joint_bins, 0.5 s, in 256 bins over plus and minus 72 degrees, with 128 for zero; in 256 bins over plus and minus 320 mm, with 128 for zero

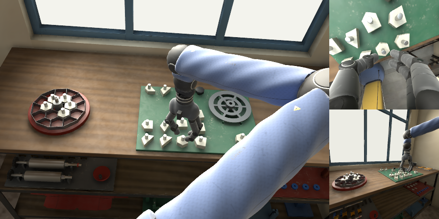R joints 125 47 -134 112 -72 14 -103, 693 -393 91, -5 -10 -99, -34 -93 11, 28, tips 0 -26 176, 15 25 178, -15 24 178. Torso joints 598. Base. Camera -3 -320 986, 67 1 -74, 9 -99 7

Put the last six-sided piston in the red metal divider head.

124 128 128 127 130 125 129 21 128 130 128 128 125 128 128 126 128 128 128 128 128
